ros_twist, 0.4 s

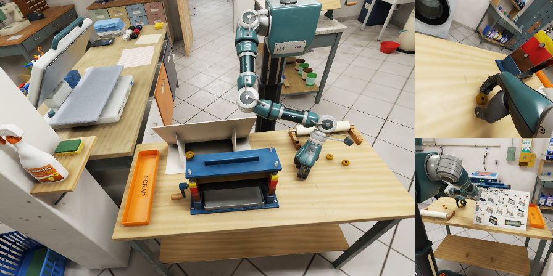R 534 51 835, 2 -1 -100, 77 -64 3, 38, tips 15 20 124, 24 73 126, 6 73 125, -10 41 62, -22 40 57. Base. Camera 1090 -277 1630, -70 -10 -71, -4 99 -10

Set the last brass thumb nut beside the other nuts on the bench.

twist: {linear: {x: 0.001, y: 0.000, z: 0.056}, angular: {x: 0.00, y: 0.00, z: 0.00}}
gripper: {position: 0.041}
thumb: {thumb_x: 0.000, thumb_y: 0.005, thumb_z: 0.000}
index: {index_x: 0.000, index_y: 0.004, index_z: 0.000}
middle: {middle_x: 0.000, middle_y: 0.004, middle_z: 0.000}
ring: {ring_x: 0.000, ring_y: -0.001, ring_z: 0.007}
little: {little_x: 0.001, little_y: 0.000, little_z: 0.002}
cmd_vel: {linear: {x: 0.000, y: 0.000}, angular: {z: 0.000}}
